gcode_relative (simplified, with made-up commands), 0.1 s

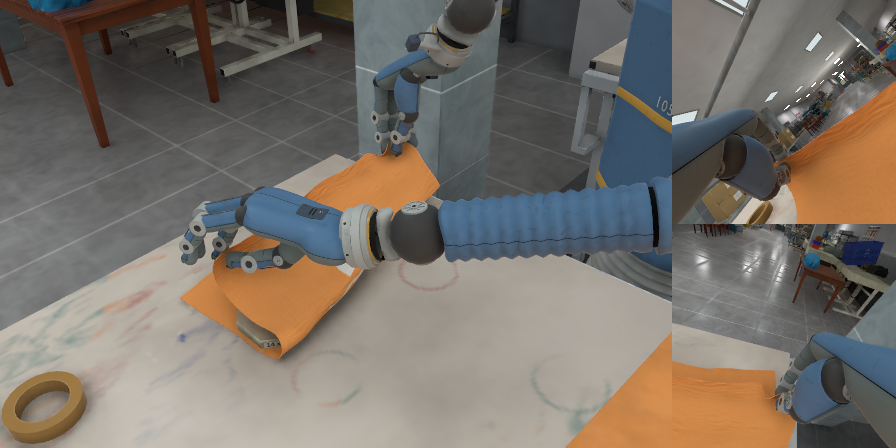R 688 -78 118, 14 17 -98, 32 -94 -12, 0, tips 28 73 196, 37 94 200, 7 88 198, -22 83 193. L 1041 229 116, 63 -22 -74, -61 45 -65, 10, tips 34 -87 187, 38 -109 202, 7 -138 199, -22 -139 194. Camera 1019 1027 737, -14 -81 -58, -98 21 -6

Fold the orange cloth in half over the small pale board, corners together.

T1 G91 G1 X3.8 Y-4.6 Z-7.2 A-0.1 B0.6 C-3.6 S0.0
T2 G91 G1 X3.7 Y-4.3 Z-6.7 A0.2 B0.0 C0.3 S0.0
